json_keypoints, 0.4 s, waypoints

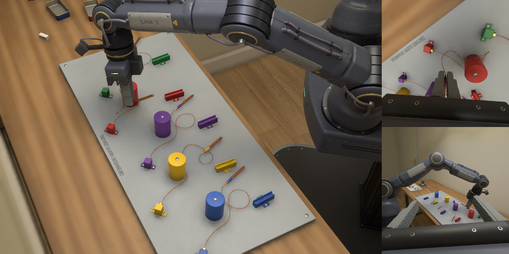R 369 -131 324, 8 99 -7, 98 -6 19, 110. L 601 256 65, -14 18 -97, 2 -98 -19, 5. Camera 292 1122 993, 12 -65 -75, -98 -19 1
{"right": {"points": [359.6, -250.5, 331.9, 305.1, -127.0, 311.4, 432.5, -135.2, 335.8]}, "left": {"points": [618.8, 234.1, 181.5, 601.8, 243.8, 62.5, 601.2, 268.1, 67.1]}}

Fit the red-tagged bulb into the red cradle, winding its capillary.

{"right": {"points": [359.2, -250.1, 332.2, 304.8, -126.7, 311.6, 432.2, -134.8, 336.1]}, "left": {"points": [549.6, 210.6, 171.9, 573.5, 223.3, 54.6, 565.6, 241.5, 56.7]}}
